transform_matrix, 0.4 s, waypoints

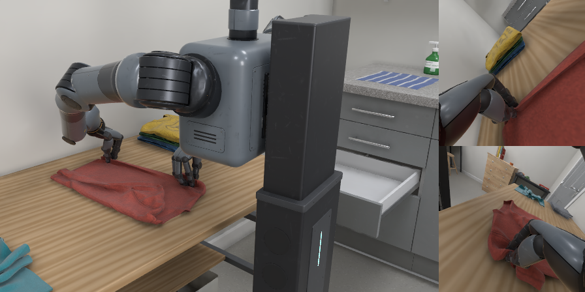R 299 -145 797, -19 8 -98, 13 99 5, 0, tips 16 38 124, 24 52 125, 6 57 123, -13 49 119. L 632 -139 797, 17 -6 -98, -6 100 -7, 0, tips 11 -37 124, 24 -48 124, 6 -52 127, -13 -48 121. Base. Camera -498 900 1394, 52 -78 -34, -83 -56 2
right matrix: -0.974 0.126 -0.187 0.299 0.113 0.991 0.076 -0.145 0.194 0.053 -0.979 0.797; gripper: 0.000; thumb: 0.016 0.038 0.124; index: 0.024 0.052 0.125; middle: 0.006 0.057 0.123; ring: -0.013 0.049 0.119
left matrix: -0.983 -0.061 0.171 0.632 -0.072 0.996 -0.059 -0.139 -0.166 -0.070 -0.984 0.797; gripper: 0.000; thumb: 0.011 -0.037 0.124; index: 0.024 -0.048 0.124; middle: 0.006 -0.052 0.127; ring: -0.013 -0.048 0.121
base: 0.000 0.000 0.000

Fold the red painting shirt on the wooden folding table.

right matrix: -0.974 0.127 -0.190 0.300 0.114 0.991 0.076 -0.144 0.198 0.052 -0.979 0.810; thumb: 0.024 0.081 0.100; index: 0.022 0.024 0.111; middle: 0.006 0.049 0.119; ring: -0.013 0.048 0.119
left matrix: -0.984 -0.061 0.170 0.632 -0.073 0.995 -0.067 -0.138 -0.165 -0.078 -0.983 0.803; thumb: 0.023 -0.081 0.099; index: 0.022 -0.024 0.110; middle: 0.006 -0.035 0.117; ring: -0.012 -0.048 0.120
